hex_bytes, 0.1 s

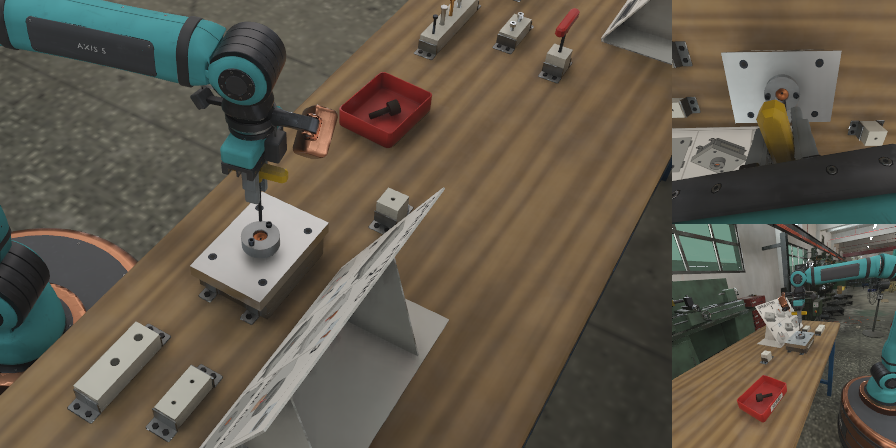R -101 866 874, 0 100 0, 33 0 94, 17. Camera 1041, 1 73 68, 100 -2 0

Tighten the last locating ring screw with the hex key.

8237C57F380180257DFD9
